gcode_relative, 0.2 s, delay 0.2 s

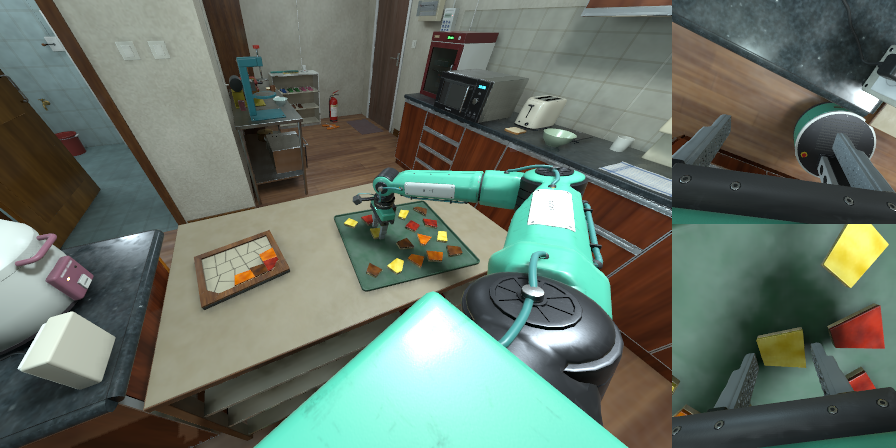R 503 -548 847, 0 -1 -100, 91 -42 0, 57. L 498 464 1057, 0 0 -100, 0 -100 0, 110. Base. Head -37 42. Camera 120 -51 1428, 59 -45 -67, -61 -79 0

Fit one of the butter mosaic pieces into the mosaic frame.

T1 G91 G1 X0.1 Y0.4 Z-0.1 A0.0 B0.0 C0.0 S17.4
